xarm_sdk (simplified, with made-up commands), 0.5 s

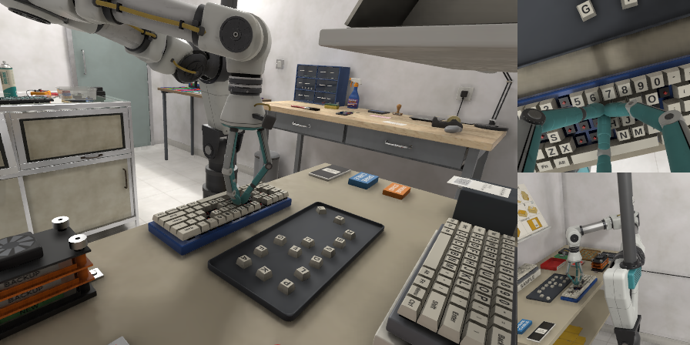R 418 -349 50, 0 0 -100, -73 -69 0, 0, tips 0 -5 200, 5 4 200, -6 4 200. Base. Camera 802 -766 300, -60 73 -33, 76 65 7
arm.set_servo_cartesian([418.3, -349.3, 49.7, 180.0, 0.1, -46.6])
arm.set_gripper_position(0)
arm.move_thumb(0.0, -5.1, 200.3)
arm.move_index(4.5, 3.6, 200.3)
arm.move_middle(-6.0, 4.0, 200.2)
base.move(0.0, 0.0, 0.0)

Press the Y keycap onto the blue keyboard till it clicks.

arm.set_servo_cartesian([417.8, -348.7, 29.3, 180.0, 0.0, -46.5])
arm.set_gripper_position(2)
arm.move_thumb(0.0, -2.1, 199.6)
arm.move_index(0.0, 0.5, 198.6)
arm.move_middle(-2.8, 2.1, 199.2)
base.move(0.0, -0.1, 0.0)
